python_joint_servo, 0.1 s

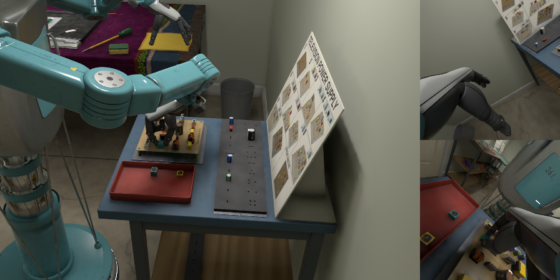R joints 78 22 -84 71 105 -103 -121, 434 -137 44, 0 0 -100, -99 14 0, 1, tips 16 36 124, 16 60 125, 7 45 63. L joints 47 51 -30 128 45 -97 47, 470 261 169, 0 0 -100, -100 0 0, 96, tips 15 12 123, 21 -106 124, 4 -106 125. Torso joints 319. Base. Camera 455 -1037 654, 10 82 -56, 99 -11 2
right.servo_j([1.366, 0.385, -1.469, 1.239, 1.841, -1.804, -2.117])
right.gripper.move(0.001)
right.move_thumb(0.016, 0.036, 0.124)
right.move_index(0.016, 0.060, 0.125)
right.move_middle(0.007, 0.045, 0.063)
left.servo_j([0.817, 0.892, -0.523, 2.236, 0.784, -1.690, 0.822])
left.gripper.move(0.096)
left.move_thumb(0.015, 0.012, 0.123)
left.move_index(0.021, -0.106, 0.124)
left.move_middle(0.004, -0.106, 0.125)
torso.move(0.319)
base.move(0.000, 0.000, 0.000)

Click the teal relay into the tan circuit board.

right.servo_j([1.366, 0.386, -1.467, 1.242, 1.841, -1.804, -2.114])
right.gripper.move(0.000)
right.move_thumb(0.016, 0.035, 0.124)
right.move_index(0.015, 0.060, 0.125)
right.move_middle(0.007, 0.045, 0.062)
left.servo_j([0.819, 0.892, -0.523, 2.236, 0.785, -1.692, 0.822])
